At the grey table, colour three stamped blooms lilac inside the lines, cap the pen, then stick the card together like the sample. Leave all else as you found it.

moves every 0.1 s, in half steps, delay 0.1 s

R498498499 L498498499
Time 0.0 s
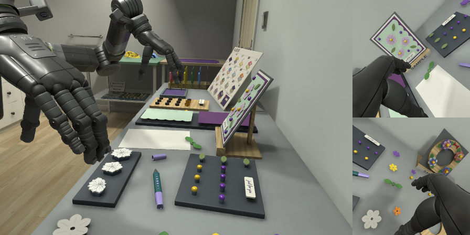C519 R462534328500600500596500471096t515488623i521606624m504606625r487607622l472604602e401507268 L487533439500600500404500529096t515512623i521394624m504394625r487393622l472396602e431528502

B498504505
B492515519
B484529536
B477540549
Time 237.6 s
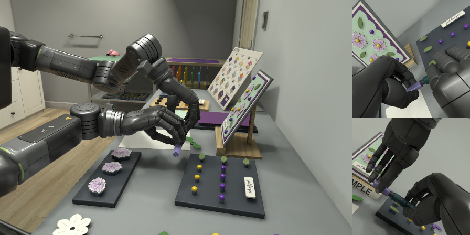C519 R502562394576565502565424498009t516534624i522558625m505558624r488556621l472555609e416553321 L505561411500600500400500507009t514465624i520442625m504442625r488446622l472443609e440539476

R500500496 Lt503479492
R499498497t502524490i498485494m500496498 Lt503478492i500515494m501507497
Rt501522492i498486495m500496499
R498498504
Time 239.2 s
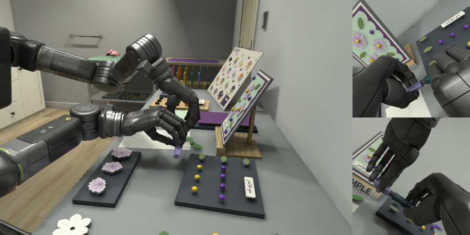C519 R502562394576565503565424498009t515534624i521558625m504558625r488556621l472555609e416553321 L505561411500600500400500507009t515466624i522442625m504442625r488446622l472443609e440539476

R498498495t504528488i499483493m500495497r500497499
Rt503522492i499486495m500496498r500498499 Li498512495
R499498502
R500498509t502522492
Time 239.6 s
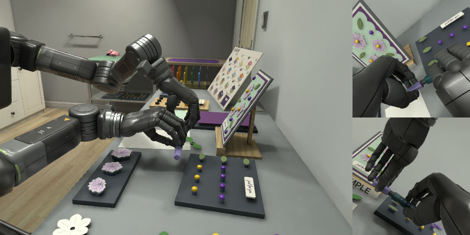C519 R502562393576565503565424498009t516534624i521559625m504558625r488556621l472555609e416553320 L505561411500600500400500507009t515466624i521442625m504442625r488446622l472443609e440539476

R499498511
R498496512
Rt503526490i499485494m500495498
Rt504529488i499483493m500494498
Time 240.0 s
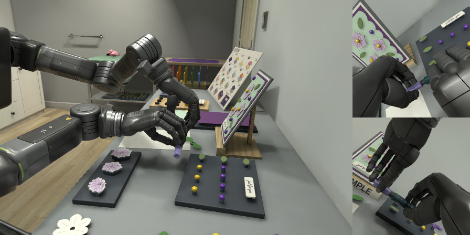C519 R502562394576565502565424498010t515534624i521558625m504558625r488556621l472555609e416553321 L505561412500600501400500507009t514465624i521442625m504442625r488446622l472443609e440539476

Rt505532486i499481492m500493497r501497499
hold
Rt505531486
hold
R496496503
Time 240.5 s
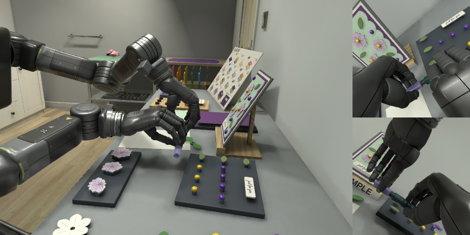C519 R502562395576565502565424498009t515534624i520558625m504558625r488557621l472555609e416553321 L505561412500600501400500507009t514465624i521442625m504442625r488446622l472443609e440539476

R496496498 Lt504480493i499513495
R497496494
R497496492
Rt503524491i500484494m501495498r500498499
